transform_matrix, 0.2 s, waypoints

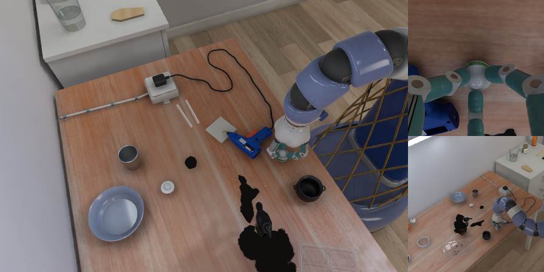R 543 26 28, 1 1 -100, 43 90 1, 21, tips 0 -16 146, 17 10 147, -18 10 147. Camera 870 311 738, -17 -50 -85, -93 37 -4
matrix: -0.902 0.432 0.014 0.543 0.433 0.902 0.009 0.026 -0.009 0.014 -1.000 0.028; gripper: 0.021; thumb: 0.000 -0.016 0.146; index: 0.017 0.010 0.147; middle: -0.018 0.010 0.147

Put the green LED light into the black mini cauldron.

matrix: -0.898 0.440 0.013 0.543 0.441 0.898 0.009 0.028 -0.008 0.014 -1.000 0.042; gripper: 0.007; thumb: 0.000 -0.006 0.142; index: 0.003 0.002 0.139; middle: -0.003 0.002 0.140
